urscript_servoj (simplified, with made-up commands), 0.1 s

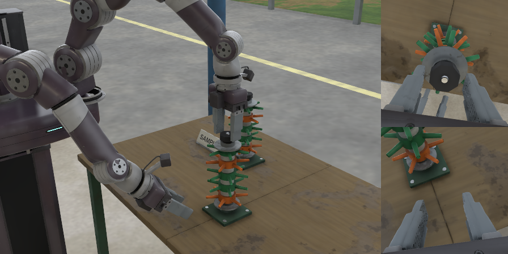R joints -42 52 43 54 115 28 38, 429 278 87, 16 73 -66, 97 -22 0, 50. L joints 34 25 22 86 0 47 -121, 420 432 248, 0 0 -100, 100 5 0, 54. Torso joints 781. Base. Camera 1242 -243 731, -76 52 -40, 57 82 -2
right: servoj([-0.7400, 0.9136, 0.7541, 0.9414, 1.9999, 0.4913, 0.6664])
right: rq_move(119)
left: servoj([0.5921, 0.4431, 0.3771, 1.4944, -0.0002, 0.8233, -2.1160])
left: rq_move(108)
set_torso([0.781])
set_base([0.000, 0.000, 0.0000])

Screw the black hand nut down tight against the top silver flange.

right: servoj([-0.7399, 0.9113, 0.7565, 0.9421, 2.0020, 0.4918, 0.6640])
left: servoj([0.5907, 0.3472, 0.3549, 1.5461, 0.0002, 0.8907, -2.0626])
set_base([0.000, 0.000, 0.0003])
